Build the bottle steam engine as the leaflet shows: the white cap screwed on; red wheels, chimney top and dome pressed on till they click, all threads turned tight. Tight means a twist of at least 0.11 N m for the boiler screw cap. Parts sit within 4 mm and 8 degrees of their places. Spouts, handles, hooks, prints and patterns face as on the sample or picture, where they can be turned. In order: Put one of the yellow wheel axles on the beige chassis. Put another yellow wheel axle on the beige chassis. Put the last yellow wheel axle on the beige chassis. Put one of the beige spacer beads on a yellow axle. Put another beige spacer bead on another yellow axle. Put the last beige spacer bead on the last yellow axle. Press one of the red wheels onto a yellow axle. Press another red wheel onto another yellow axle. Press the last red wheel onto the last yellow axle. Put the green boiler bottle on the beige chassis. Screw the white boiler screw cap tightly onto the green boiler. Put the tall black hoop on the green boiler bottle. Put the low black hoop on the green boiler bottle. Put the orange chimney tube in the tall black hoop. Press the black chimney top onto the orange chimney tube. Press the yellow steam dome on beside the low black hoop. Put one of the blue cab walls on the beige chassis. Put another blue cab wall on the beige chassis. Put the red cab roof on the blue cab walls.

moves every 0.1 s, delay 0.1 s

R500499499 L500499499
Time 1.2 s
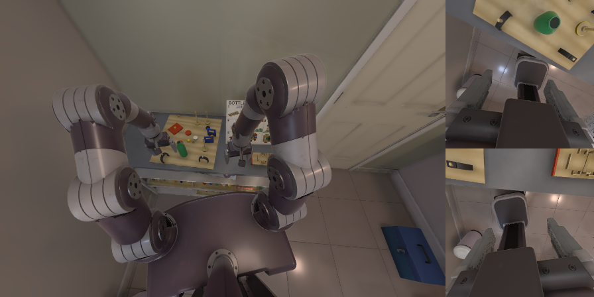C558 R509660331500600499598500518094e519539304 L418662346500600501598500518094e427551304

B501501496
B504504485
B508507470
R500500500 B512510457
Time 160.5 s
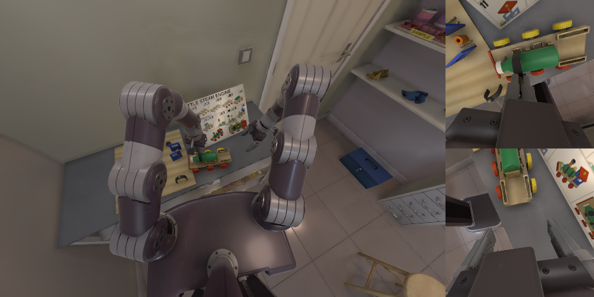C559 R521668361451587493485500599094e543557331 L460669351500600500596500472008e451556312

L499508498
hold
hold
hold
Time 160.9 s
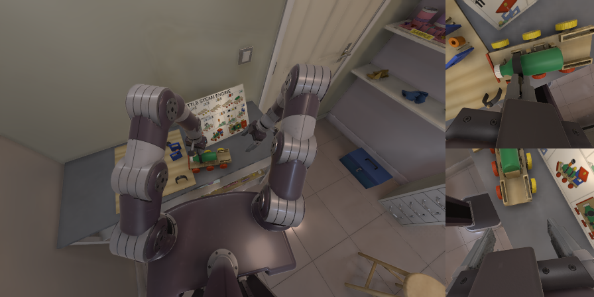C559 R521668361451587493485500599094e543557331 L460673351501600500596500472008e452558314

hold
hold
hold
L500499499
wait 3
L499500499
L499502499
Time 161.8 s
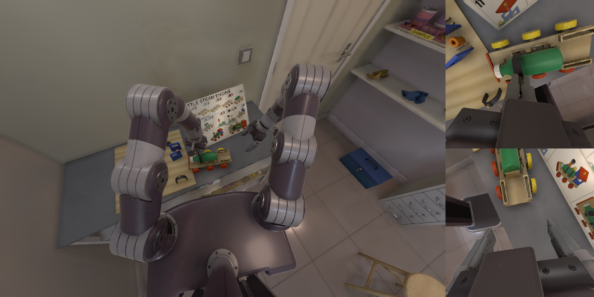C559 R521668361451587493485500599094e543557331 L460673351501600500596500472008e452558314

L499503499
L499504499
L499504498
L499504498
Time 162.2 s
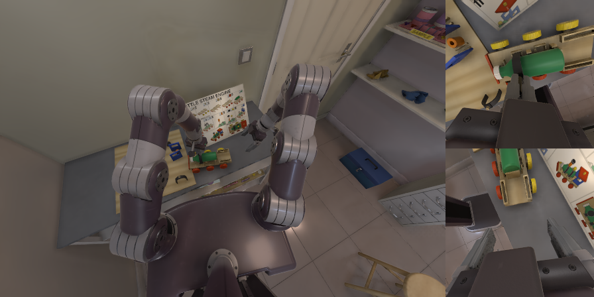C559 R521668361451587493485500599094e543557331 L460675351501600500596500472008e452559315

L500504499
L500505499
L499506499
L499506499500501500500
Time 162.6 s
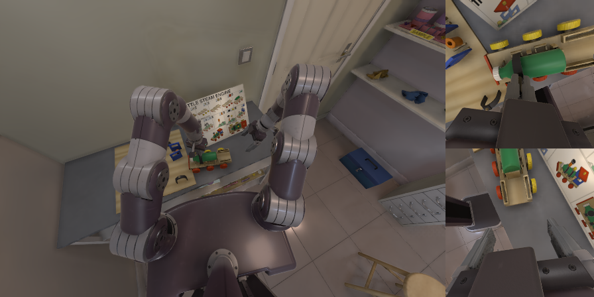C558 R521668361451587493485500599094e543557331 L460677352500600501596500472008e452560316

L499506499
L499506499
L499506499
hold
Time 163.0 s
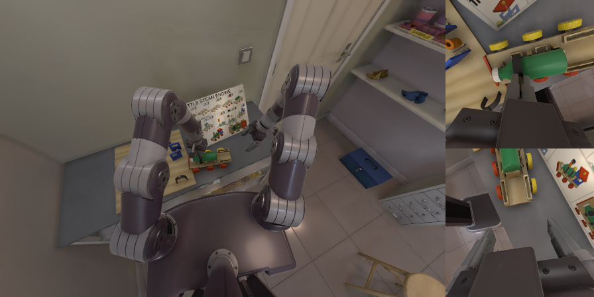C558 R521668361450587493485500599094e543557332 L460678352500600501596500471008e452562317

L499500500
L499500499
hold
hold
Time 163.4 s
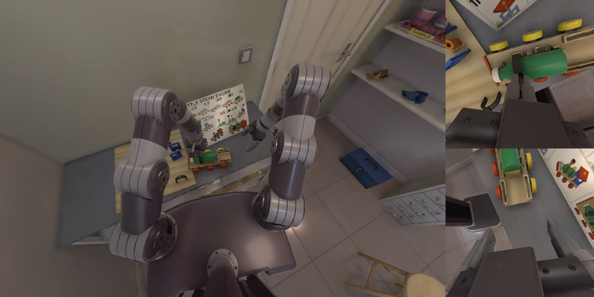C559 R521668361451587492485500599094e543557331 L460678352500600500596500471008e452561316

hold
hold
L500500498500500500514
hold
hold
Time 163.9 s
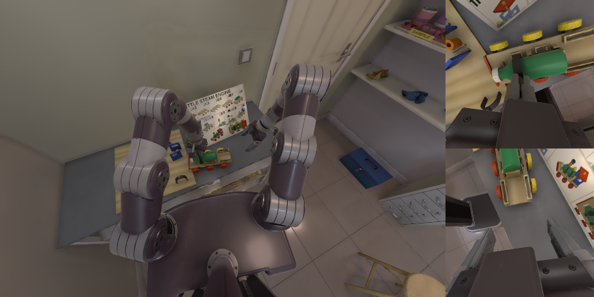C559 R521668361451587493485500599094e543557331 L460678352500600501596500471008e452561316

hold
hold
hold
L499498499
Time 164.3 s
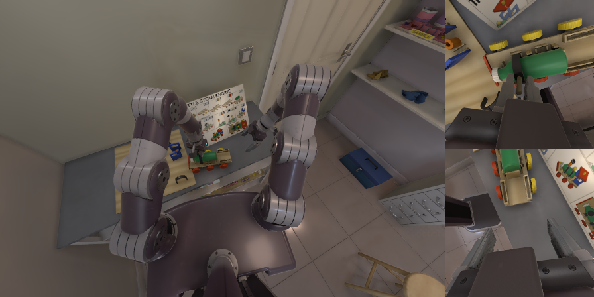C559 R521668361451587493485500599094e543557331 L460678351500600500596500471022e452562316

L499484499
L499464499
L495468494500498500500
L489488486500496500500
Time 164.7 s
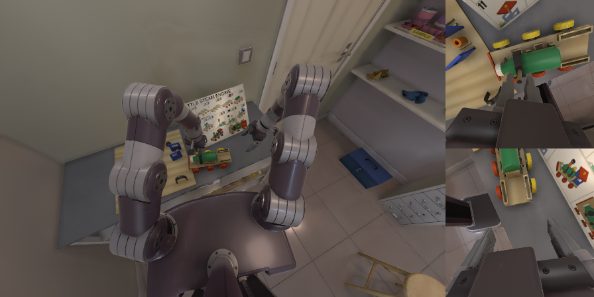C559 R521668361450587492485500599094e543557331 L460669351500600501596500472022e451556312

L481502479500492500500
L475506472499487500500
L473506470499484500500
L474505470500482500540
